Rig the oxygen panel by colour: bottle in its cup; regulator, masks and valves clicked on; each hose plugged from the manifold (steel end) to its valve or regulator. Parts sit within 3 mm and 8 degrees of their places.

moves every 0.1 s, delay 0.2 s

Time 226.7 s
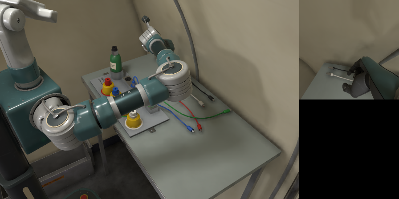C542 R512674520476583550592503539014t515527624i515567625m506543574r490540566l478539560e515624402

R492535536513498504500
R496531528508499503500
R499524520
R500513510
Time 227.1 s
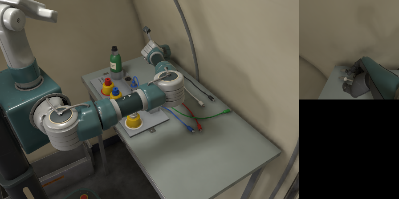C542 R510687536469571564590500543014t515527624i515567625m506543574r490540566l478539560e513640412

R499505504
R498501500
hold
hold
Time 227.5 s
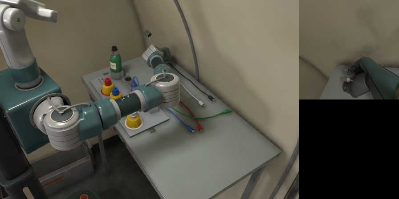C542 R510692540469569565590500543014t515527624i515567625m506543574r490540566l478539560e510645416

R500507507500499500500
R500514513500498500500
R500518513
R499515508
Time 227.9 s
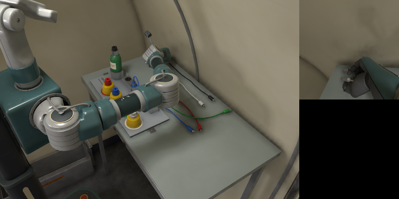C542 R511694541468569565590500544014t515527624i515567625m506543574r490540566l478539560e510646417

R499510502
R499503500500500499500
hold
hold
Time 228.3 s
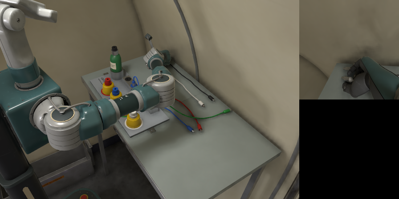C542 R511699544467569564589500545013t516527624i516567625m506543574r490540566l478539560e507649421

R499503500t499505500i500496500
R499504499
hold
R498505499t499505500i500496500
R498504499t498505500i499495500
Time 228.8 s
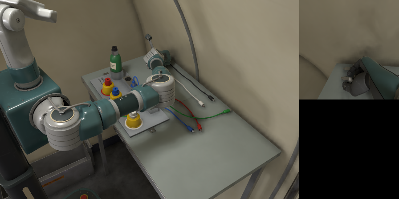C542 R511699544468569565589499545009t517530625i516565625m506543574r490540566l478539560e507649421

Ri500495500
Rt498505500i500494500
Rt498505500i500493500
R497501499t499502499i500497499
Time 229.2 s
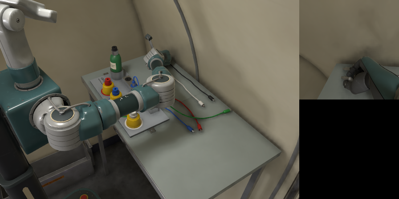C542 R511699544468569565589499545004t516534625i516562626m506543574r490540566l478539560e507649421

R496497499t500513495i502486495m500500498r500500499l501500499
R495492498t501523490i504476489m500500497r500500497l501500497
R494486497t503527488i505474487e502489499
R493481495t502518493i503481492m500500497r500500497
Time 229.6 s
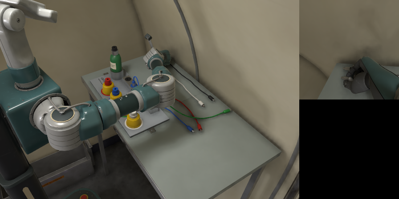C542 R511698544468570564589500545001t516536624i516559626m506543573r490540566l479539559e507649421

R493482495t502513496i500486495m500500497r500500497l501500497
R494488497m500500497
Rm500500497r500500497
R498499500t502514495m500500497r500500497l500500498
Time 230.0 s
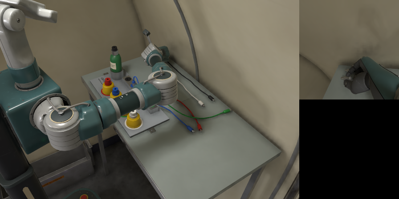C542 R509692543468570564589500545000t515536624i517560626m506543569r490540562l479539556e508645419

hold
Rm500500497r500501497l500501498
hold
Rm500500497l501499501
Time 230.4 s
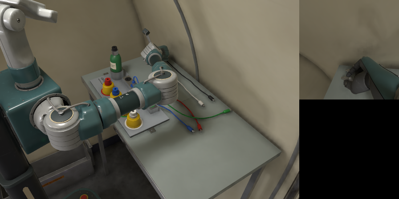C542 R508691543468570564589500545001t515536624i516559626m506544566r490540558l479539553e508644419

hold
Rm500500499
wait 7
R497490495497499498500
R495479488493498495500
R494465481488497491500
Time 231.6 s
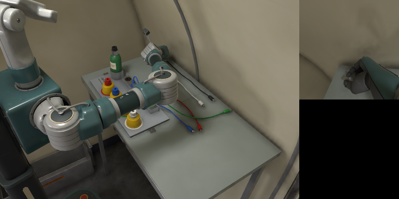C542 R508691543468570564589500545001t515536624i516559626m506544563r490541557l479538553e509644419

R492459475485497489500
R490455472484497488500
R489458468483496488500
R489462463483496488500
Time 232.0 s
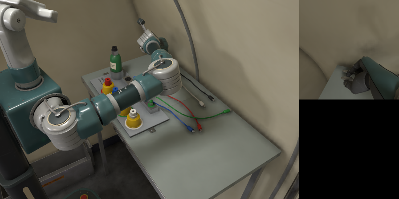C542 R506678534475583551588497548001t515536624i516559626m506544563r490541557l479538553e509631416

R488468458483496488500
R486477454483496488500
R485485452483496488500
R485492450483497488500
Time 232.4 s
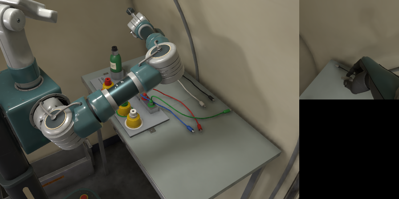C542 R502664518487595529584495554001t515536624i516559626m506544563r490541557l479538554e508614411

R486497449483497488500e495475484
R485500449482497489500
R485501449482496489500
R485502449483496488500
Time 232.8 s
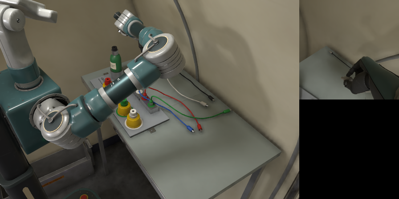C542 R497661497501600507581495559001t515536624i516559626m506544563r490541557l479538554e507603403

R485504450483496488500
R485515456485497490500
R486529464488498493500
R490541480493499496500
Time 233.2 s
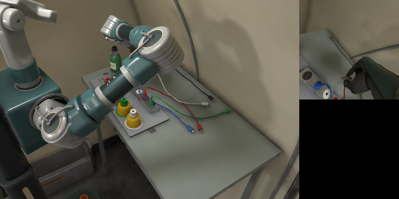C542 R492662476517597484577497564001t516536624i516559626m506544563r490541557l479538554e504595398

R493545494e502515518
R495540502e501515518
R496530502
R497515501
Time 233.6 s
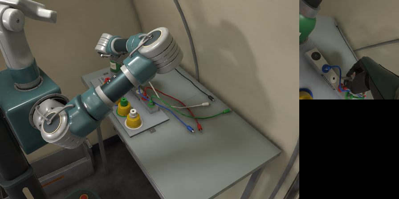C542 R489678469522595476576499565001t516536624i516559626m506544563r490541557l479538554e504598402

R498505500
hold
hold
hold
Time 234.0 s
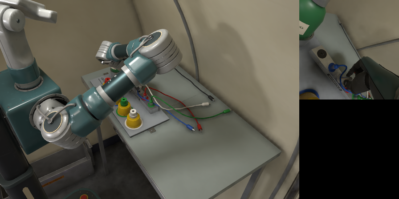C542 R488684469522595476576499565001t516536624i516559626m506544563r490541557l479538554e504601406

R497502501500500499500
R496504500499500499500
R498505499
R501504499
R502503499
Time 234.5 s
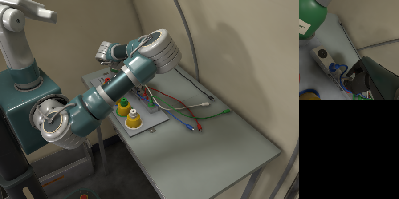C542 R488685469522594476576499565001t516536624i516559626m506544563r490541557l479538554e504602407

R502502499
hold
hold
hold
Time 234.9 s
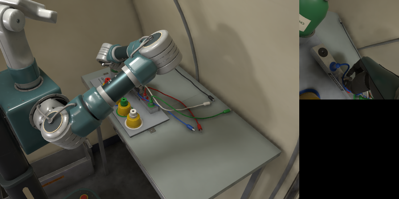C542 R489686469522594475576499565001t516536624i516559626m506544563r490541557l479538554e505602407

hold
R500501500499500499500
R500502499
hold
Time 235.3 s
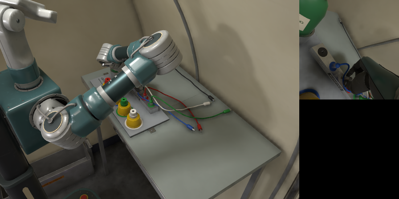C542 R489686469522594475576499565001t516536624i516559626m506544563r490541557l479538554e505602407

hold
hold
hold
hold
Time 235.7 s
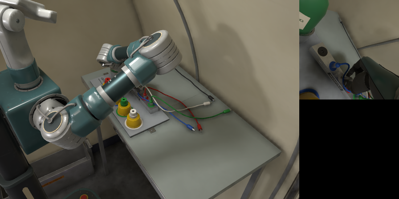C542 R489686469523594474576499565000t515536624i516559626m506544563r490541557l479538554e505602407

hold
R498501501495500495500
R496501503491500490500
R494501505488500488500
R494502504488500488500
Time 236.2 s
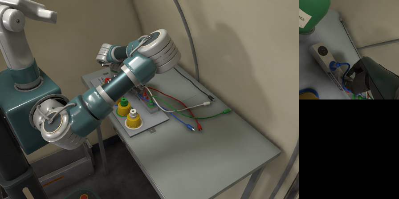C542 R489686469527592471576499565001t516536624i516559626m506544563r490541557l479538554e504602408

R495502503488500488500
R495502503488500487500
R495503504488500487500e482511527
R495503504489500488500e488517524
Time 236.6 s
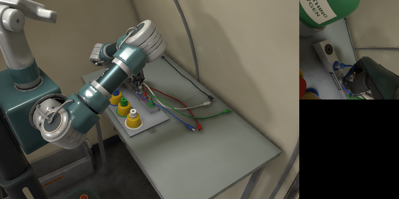C542 R488686470541580457576497565001t515536624i516559626m506544563r490541557l479538554e495602420

R497502502493500493500e495514514
R499501500497500497500
hold
hold
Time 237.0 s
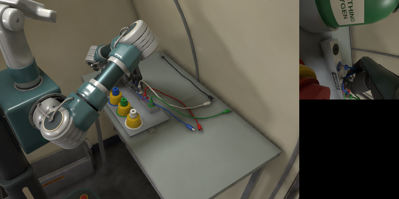C542 R487687471550568447575496566001t515536624i516559626m506544563r490541557l479538554e490606429

hold
hold
R499501500e503505500
R499503500e506509500
R499505500e507512501
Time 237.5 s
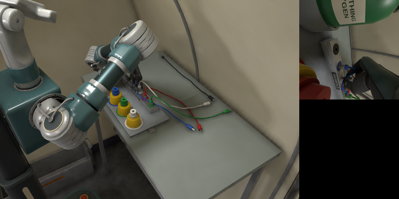C542 R487687471550568447575496566001t515536624i516559626m506544563r490541557l479538554e489606429

R499506499e507513501
R499507499e508514500
R500507499e507514500
R500507499e505509500
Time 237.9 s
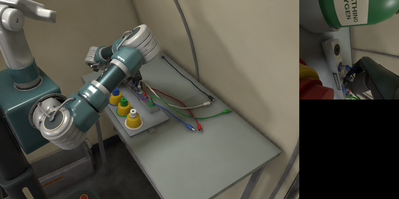C542 R487687471550568447575495566000t514536624i516560626m506544563r490541557l479538554e491610430

Re503507501
R500503498
R500500498
R500498497
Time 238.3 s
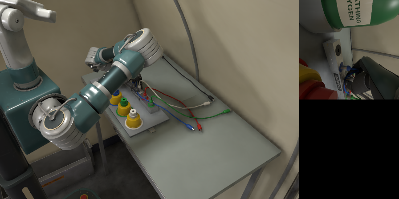C542 R487688471551568447575495566000t512537624i515560626m506544563r490541557l479538554e493613430

R500497498
hold
R499498499
hold
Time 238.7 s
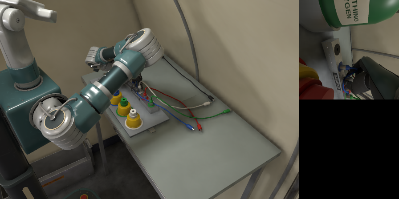C542 R487687471550568447575496566000t515536624i516560626m506544563r490541557l479538554e493612429

hold
hold
R499502500
R499505500
R498506499
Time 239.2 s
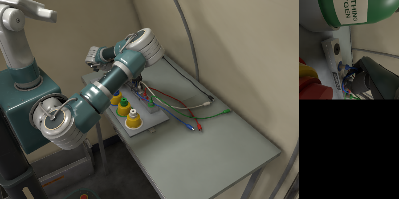C542 R487687471550568447575496566001t515536624i516559626m506544563r490541557l479538554e494612429

R498508499
R499508499
R500507500
R500507499
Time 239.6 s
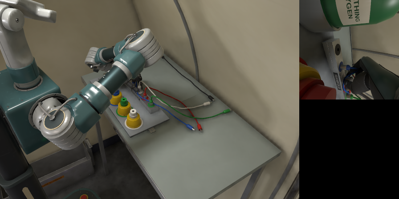C542 R487688471551568447575495566000t513537624i515560626m506544563r490541557l479538554e493613430

R500506498
R500502498
R500499498
R500499498
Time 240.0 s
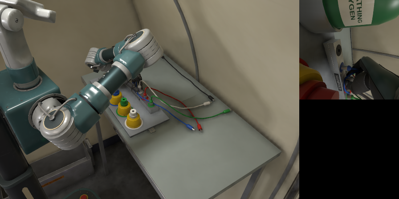C542 R487689471551568447575495566000t512537623i515560626m506544563r490541557l479538554e493613430

hold
hold
hold
Rt502495501i500502500m500500509r500499506l499501505
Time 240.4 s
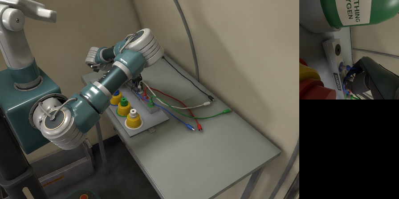C542 R487688471550568447575496566000t513537624i515560626m506544563r490541557l479538554e493613429

Rt502490501i499506500m500500510
R500500499t502489501i499506499m500500508
Rt502491500i500505499r500500502l501500502
Rt501494500i500501500m500500502r500500502
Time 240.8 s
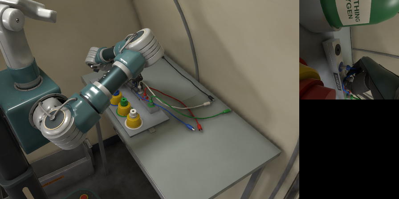C542 R487688471550568447575496566004t514533624i515562626m507543570r491540562l478539557e493613429

hold
Rr500500502l500500501
R498499499t500499500i500499500
R499498499501500501500t500500501
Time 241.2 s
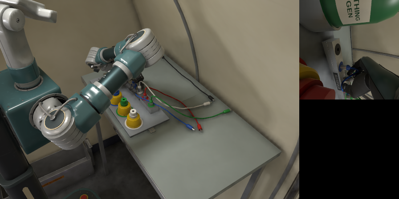C542 R487688471550568447575496566014t516526624i515566625m507543574r491540564l479539559e494613429

R499495499505500505500t500501501
R501493499509500509500t500502501
R501492498511500511500t500503500
R501492498511500511500t499503499
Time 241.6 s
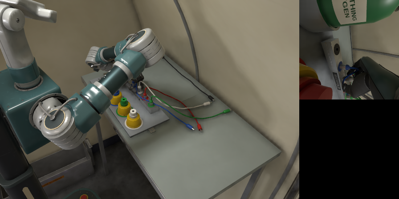C542 R487687471548571448575496566014t516525625i515566626m507543574r491540566l479539560e495612428

R501492498511500511500
R501492498512499512500
R501492498512499512500
R501491498512500512500
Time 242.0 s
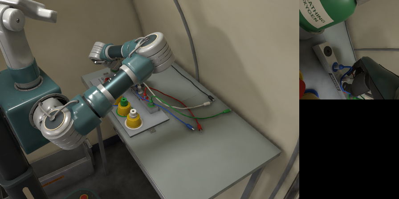C542 R487685471537584461576497565011t515529624i515565626m507543574r491540566l479539560e502610418

R501493498511500512500
R501495498511500511500
R500497498511499511500
R500498498511499511500
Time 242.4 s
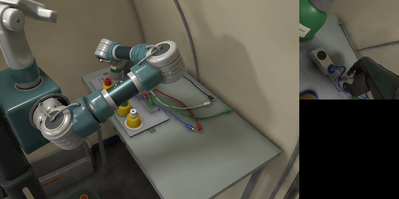C542 R488682470522595476576499565011t515529624i515565626m507543574r491540566l479539560e510611405

R500499498507499507500
R499500499503500503500
R498500501
hold
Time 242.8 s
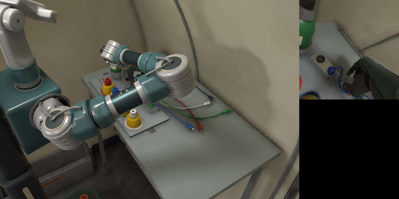C542 R488682470509599490575500566011t515529624i515565626m507543574r491540566l479539560e515614395

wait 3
R499500500
hold
hold
R500500500t500504500i500495500
R500500501
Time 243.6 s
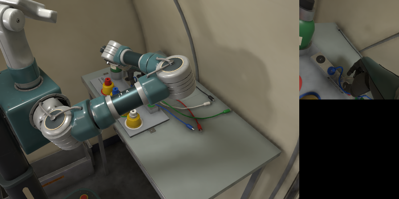C542 R488682470508599490575500566011t515529624i515565626m507543574r491540566l479539560e515615395

Ri500494500
Rt500504500i501494500
R498500500i501494500
R498501500t500504500i501494500
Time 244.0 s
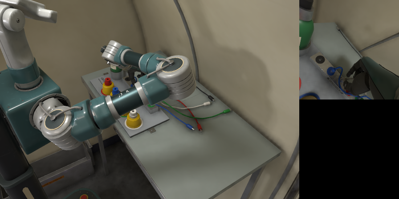C542 R488682470508599490575500566004t515533624i515560626m507543574r491540566l479539560e515615395

Rt500504500i501494500
R499502500t500504500i500497500
R498505499t500501500i500497499
R498507499t501508498i502490497m500500499l500500499
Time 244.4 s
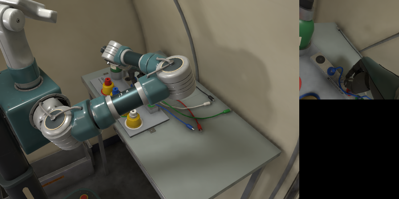C542 R488682471509599491575500566000t515536624i516555626m507543574r491540566l479539560e515615395

R498507499i502489496m500500497r499501498l500500498
Rl501500497
Rm500500497r500500497
Rm500500497r500500497l500501498
